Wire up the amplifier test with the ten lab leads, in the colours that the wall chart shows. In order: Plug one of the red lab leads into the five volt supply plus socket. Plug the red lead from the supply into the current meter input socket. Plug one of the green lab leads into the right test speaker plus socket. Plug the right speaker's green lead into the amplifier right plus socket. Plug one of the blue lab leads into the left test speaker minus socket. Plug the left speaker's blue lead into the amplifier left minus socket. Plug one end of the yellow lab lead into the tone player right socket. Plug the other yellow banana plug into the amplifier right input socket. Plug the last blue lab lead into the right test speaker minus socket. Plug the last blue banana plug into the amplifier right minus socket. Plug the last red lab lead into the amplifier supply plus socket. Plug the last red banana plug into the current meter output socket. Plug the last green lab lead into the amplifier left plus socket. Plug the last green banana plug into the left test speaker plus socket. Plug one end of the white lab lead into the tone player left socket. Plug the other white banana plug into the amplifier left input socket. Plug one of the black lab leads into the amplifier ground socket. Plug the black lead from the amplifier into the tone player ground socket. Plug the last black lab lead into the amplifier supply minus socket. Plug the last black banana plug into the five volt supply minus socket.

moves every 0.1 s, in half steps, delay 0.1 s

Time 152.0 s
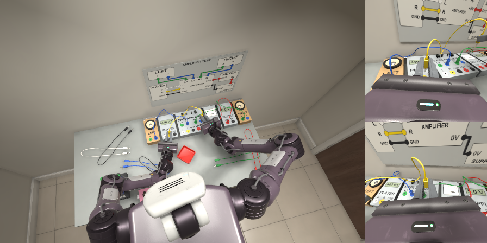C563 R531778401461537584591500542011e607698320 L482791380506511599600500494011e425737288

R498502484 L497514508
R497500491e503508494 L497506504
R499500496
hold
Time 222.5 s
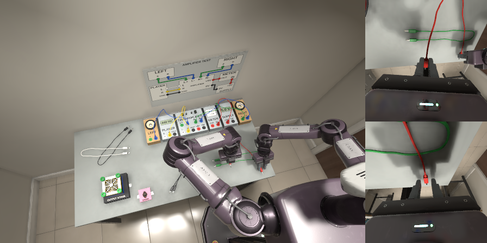C563 R622817328513587453596500528026e666708341 L568787332517598492598485515011e498682310

R500504498
R500502498
hold
hold
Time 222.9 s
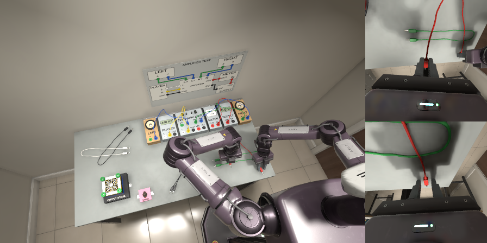C563 R622818328513588454596500528026e665709340 L568787332517598492598485515011e498682310

hold
R502498498500500500473
hold
hold
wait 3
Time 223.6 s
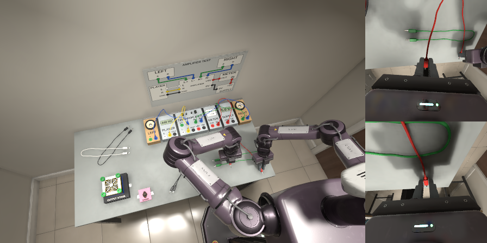C563 R622818328513587453596500528011e665709340 L568787332517598492598485515011e498682310

hold
hold
R500496498 L498496500500502500500
R498490502502500500500 L493494503
R497482508507500505500 L486492512506502499500
